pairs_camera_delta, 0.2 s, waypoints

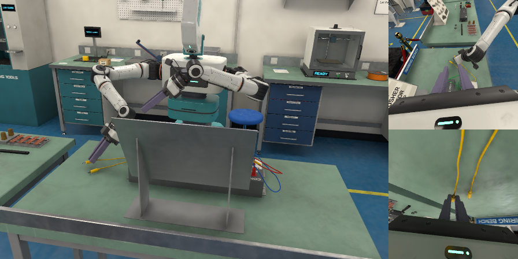R -458 133 1413, -60 80 -2, 50 35 -80, 12. L -201 -91 1298, -78 57 24, -1 -40 92, 30. Base. Camera 725, 3 -92 -39

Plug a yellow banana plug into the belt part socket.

R: position x=+10 y=-100 z=-22 rotation rx=-5.5 ry=-4.6 rz=+2.4 grip=-12 | L: position x=+0 y=+0 z=+0 | base forward=+0 left=+0 turn_left=+0.0
